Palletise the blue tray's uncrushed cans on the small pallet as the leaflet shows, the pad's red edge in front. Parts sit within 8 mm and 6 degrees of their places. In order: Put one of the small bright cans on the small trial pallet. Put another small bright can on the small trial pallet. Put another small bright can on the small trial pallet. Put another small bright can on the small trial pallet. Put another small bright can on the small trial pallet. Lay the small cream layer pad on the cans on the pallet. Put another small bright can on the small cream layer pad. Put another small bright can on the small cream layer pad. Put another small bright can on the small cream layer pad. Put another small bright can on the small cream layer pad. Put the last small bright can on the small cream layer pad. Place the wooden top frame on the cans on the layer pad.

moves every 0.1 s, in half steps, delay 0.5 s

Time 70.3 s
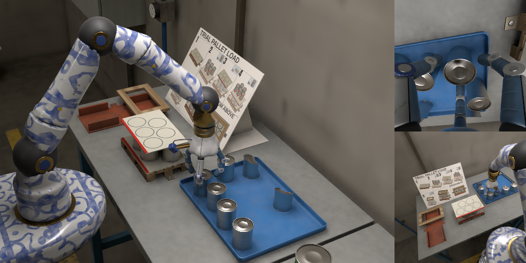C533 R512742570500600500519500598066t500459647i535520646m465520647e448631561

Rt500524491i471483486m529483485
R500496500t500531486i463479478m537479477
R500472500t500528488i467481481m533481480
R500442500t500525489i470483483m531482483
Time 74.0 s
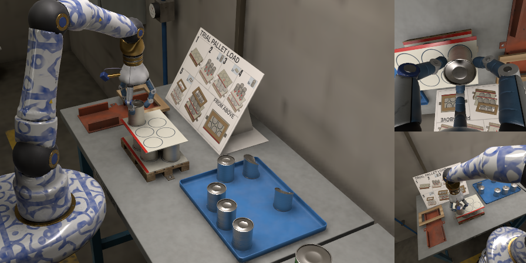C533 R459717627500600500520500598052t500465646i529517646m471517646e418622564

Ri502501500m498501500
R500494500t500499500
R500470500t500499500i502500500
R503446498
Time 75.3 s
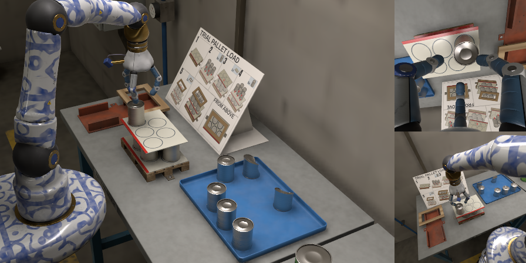C533 R467704622500600500526500597062t500461646i534519646m466520646e420621561

R593530448500534497500
R594530450499534498500
R593532448500532500500e554532523
R592534449502530499500
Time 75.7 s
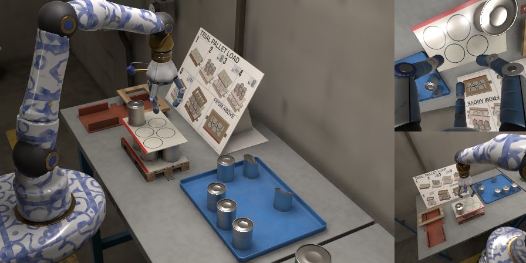C533 R486709612499600500543500590062t500461646i534519646m466520646e427624563

R590538450500528497500
R585546454499524498500
R575556461499520498500
R552558473500514497500
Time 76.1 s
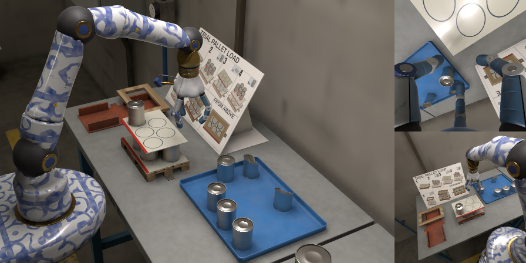C533 R506716601499600500564501577062t500461646i534519646m466520646e438629568

R528552485
R510532493
R502512499
hold
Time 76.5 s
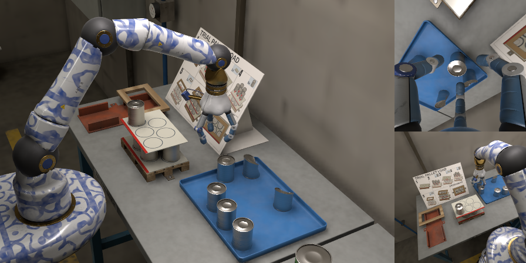C533 R525725591499600500577501563063t500461646i534519646m466520646e452639570

hold
hold
R500516500t500497500i502502500m497501500
R500532500
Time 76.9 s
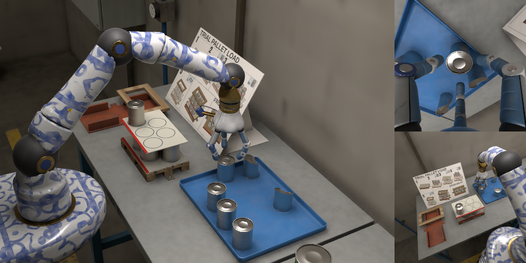C533 R530734588500600500580500560063t500461646i534519646m466520646e456642571

R500540500t500498500
R502534499
R502520499
hold
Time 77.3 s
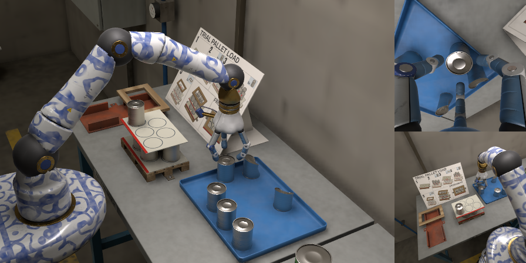C533 R530734588500600500580500560063t500461646i534519646m466520646e456643571

hold
hold
Rt500505500i496497500m505498500
Rt500511500i491495500m509495500
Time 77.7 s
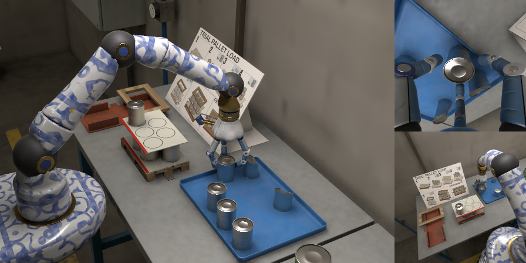C533 R530742588500600500580500560067t500458646i536521646m464521646e458645572

Rt500507499i491494498m510495498
Rt500500501i500500501m501500500
Rt500502500i498499500m502499500
Rt500515496i482490494m518490494
Rt500528489i468482484m532481484
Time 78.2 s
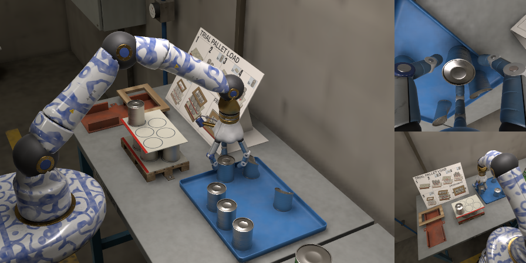C533 R530742588500600500580500560064t500460646i534520646m465520646e458645572

Rt500532485i463479477m537478477
R500484500t500529487i466481480m534480480
R500458500t500526489i469482483m531482483
R498428501t500524490i471482484m530482484
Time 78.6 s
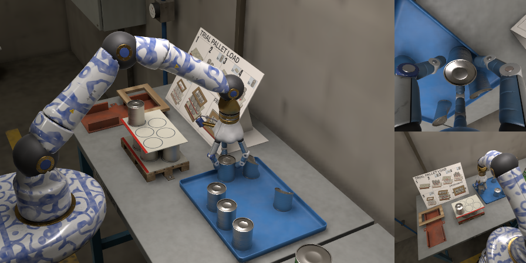C533 R530742588500600500580500560054t500465647i530517646m470518646e458645572

R498404501t500523491i472483485m529483485
R492400506i472484486m528483486
R477410516t500522491i473484486
R454428533
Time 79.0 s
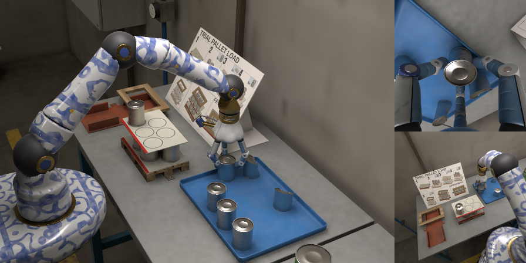C533 R531740588500600500580500560048t500468646i528516646m472517646e457644571

R432448546498498501500e444468508
R418464557t500522492i473484487
R412478563500496500500m527484487
R411486564
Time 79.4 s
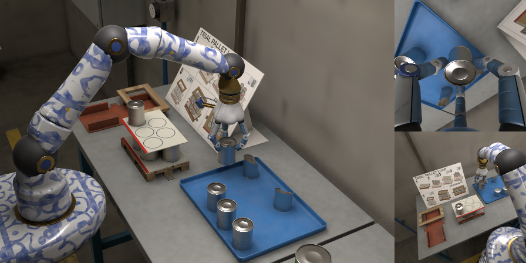C533 R529721589500600500580499560049t500468646i528516646m472517646e452637568

R409488565500496503500t500521492i474485487
R408488564
R409488562
R413492560500498500500
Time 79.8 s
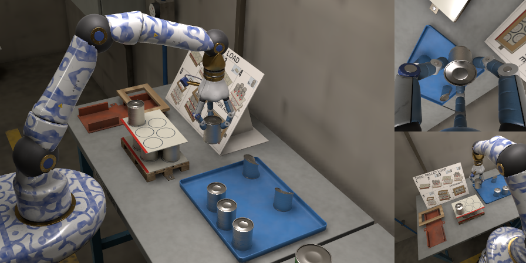C533 R514711599501600500579500561049t500468646i528516646m472517646e439630569

R415502561
R428516551
R450532536
R470538519
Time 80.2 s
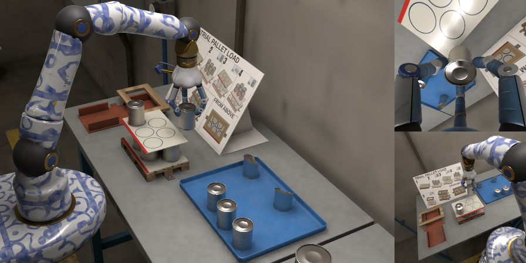C533 R495709613500600500578500563049t500468646i528516646m472517646e428626568

R489534508
R498520501
R502508499
hold
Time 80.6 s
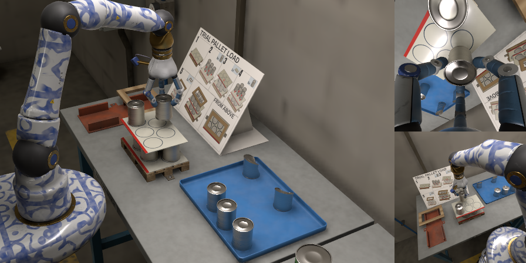C533 R479711624501600500577500563049t500468646i528516646m472517646e423625570

hold
Rt500511497i486492495m514492495
Rt500501500i499500500m501500500
Rt500499500i501500500m499500500
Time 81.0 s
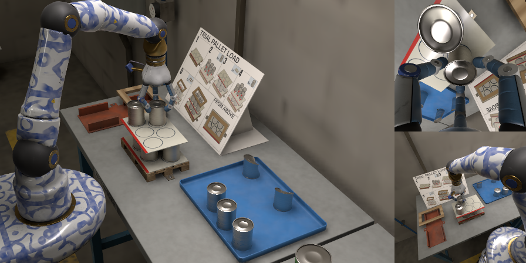C533 R476717626500600500577500563049t500468646i528516646m472516646e423626571

Rt500499500i501501500m499501500
Rt500498500i501501500m499501500
Rt500498500i502501500m498501500
Rt500496500i503502500m497502500
Rt500497500i502501500m498501500
Ri502501500m498501500
Rt500499500
R500486500t500499500i502501500m498500500
R502460499
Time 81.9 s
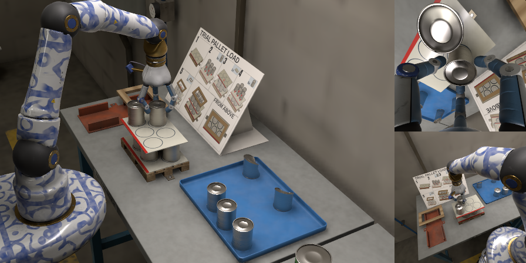C533 R476717626500600500577500563057t500464646i531518646m469519646e423626571

R506450488500498500500
R516458471500496500500
R531476451500494500500
R546496430500490500500
R554510417498484501500e511494477
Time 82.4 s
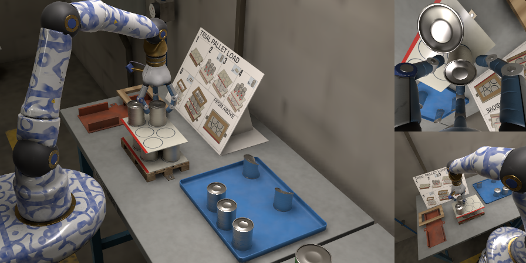C533 R476715626500600500577500563062t500461646i533519646m467519646e423625570

R556518410498480501500e514496482
R556522410500478500500
R558524409500478500500
R558524409500476500500
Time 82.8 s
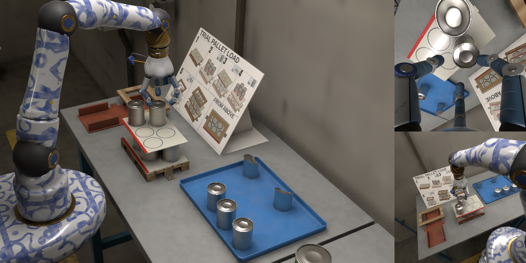C533 R481708619500600500575499566063t500461646i534520646m466519646e423623564

R558524409500474500500
R558524409499474498500
R558524409499474498500
R558526409500476500500
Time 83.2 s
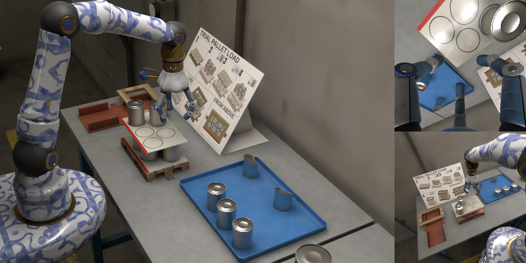C533 R493712600500600500564500576063t500461646i534520646m466519646e428622560

R558528409500478500500
R556536413499480498500
R550546422499482498500
R537554439499488498500e545526497
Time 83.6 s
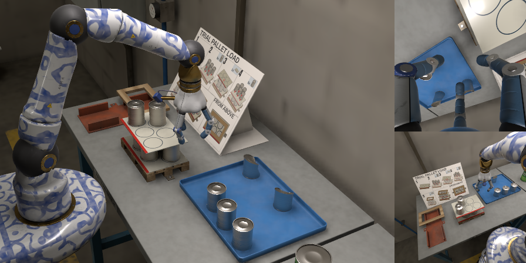C533 R505717580500600500549500587063t500461646i534520646m466519646e435624557

R524556461500494497500e535524504
R510542483
R504520495499498498500
hold
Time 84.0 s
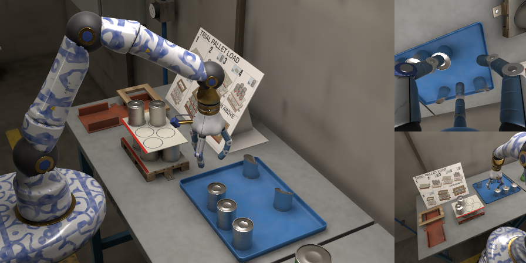C533 R517724562499600500535500594063t500461646i534520646m466519646e446628555

R500498500500500500500
hold
hold
R502516499t500497500i502501500m498502500
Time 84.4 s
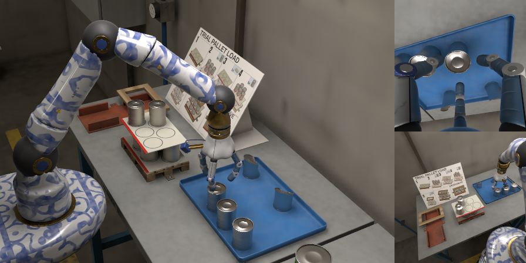C533 R522734554500600500530500595063t500461646i534520646m466519646e451632555

R500532497
R500538497
R499534498
R499520498
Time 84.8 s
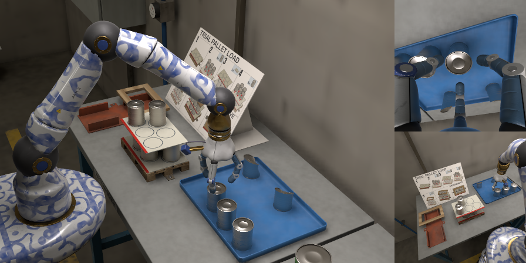C533 R522734554500600500530500595063t500461646i534520646m466519646e451632555

hold
R500500500
hold
Rt500503500i498499500m502499500
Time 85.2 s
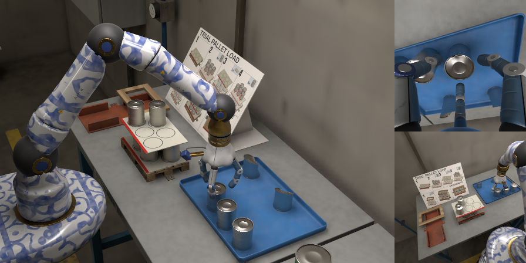C533 R522740554500600500530500595067t500458646i536521646m464521646e454634556

Rt500508500i493496500m507496500
Rt500503500i497498500m503498500
Rt500513497i484490496m517490496
Rt500503500i498499500m502499500
Rt500499501i497498501m503498501
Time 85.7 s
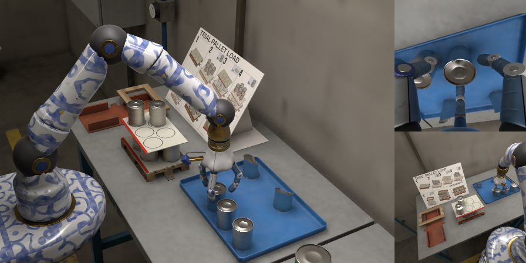C533 R522742554500600500530500595067t500458646i536521646m464521646e455634556

Rt500510497i488493496m512493496
Rt500523492i473484487m527484487
R500496500t500532485i463479477m537479477
R500470500t500530487i465480479m534480479
